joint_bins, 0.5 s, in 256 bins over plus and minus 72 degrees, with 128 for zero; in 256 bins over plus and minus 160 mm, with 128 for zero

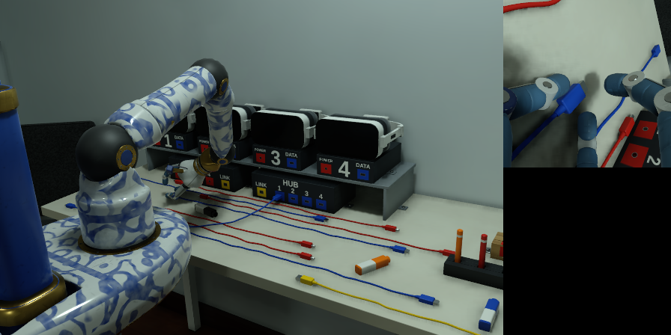R joints -2 70 22 81 -123 -42 103, 544 351 29, -8 82 -57, 81 39 45, 35, tips 0 -25 147, 22 13 147, -22 13 147. Torso joints 574. Base. Camera -520 -771 612, 75 57 -33, 58 -81 -6

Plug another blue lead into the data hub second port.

128 129 128 127 128 128 127 63 128 128 128 128 128 128 128 128 128 128 128 128 128
